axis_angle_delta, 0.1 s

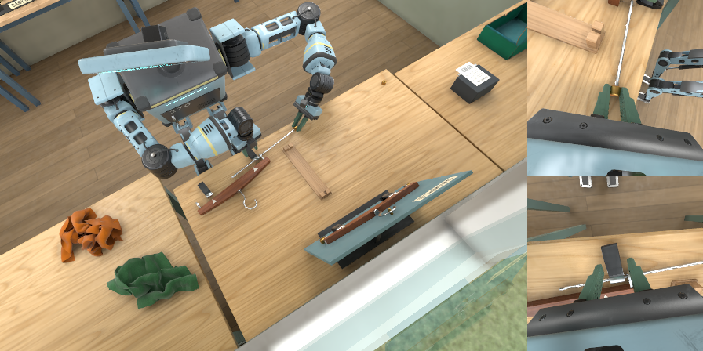R 389 131 35, 0 0 -100, -23 97 0, 41. L 372 358 16, 14 -62 -77, -97 -23 1, 17. Base. Camera 1022 20 1074, -43 9 -90, 44 89 -12

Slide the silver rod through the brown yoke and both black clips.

right position: 0.5 -2.2 1.2
left position: 0.2 -0.8 0.0; gripper: 1.0
